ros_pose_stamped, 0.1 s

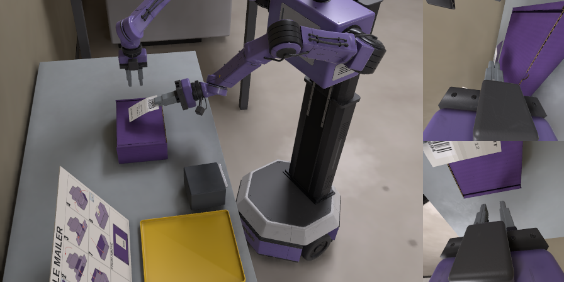R 626 -268 147, 0 0 -100, 92 -39 0, 28. L 612 -119 149, 90 -37 -23, -21 9 -97, 0. Base. Camera 1149 1027 1147, -40 -61 -68, -84 53 2
right_pose: {position: {x: 0.6263, y: -0.2675, z: 0.1469}, orientation: {x: 0.835, y: 0.551, z: -0.003, w: 0.000}}
right_gripper: {position: 0.0284}
left_pose: {position: {x: 0.6116, y: -0.1194, z: 0.1488}, orientation: {x: -0.435, y: 0.652, z: -0.516, w: 0.344}}
left_gripper: {position: 0.0003}
base: {forward: 0.0000, left: 0.0000, turn_left: 0.000}

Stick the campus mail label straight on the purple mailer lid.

right_pose: {position: {x: 0.6261, y: -0.2672, z: 0.1471}, orientation: {x: 0.835, y: 0.551, z: -0.003, w: 0.000}}
left_pose: {position: {x: 0.6163, y: -0.1427, z: 0.1504}, orientation: {x: -0.435, y: 0.657, z: -0.514, w: 0.340}}
left_gripper: {position: 0.0001}
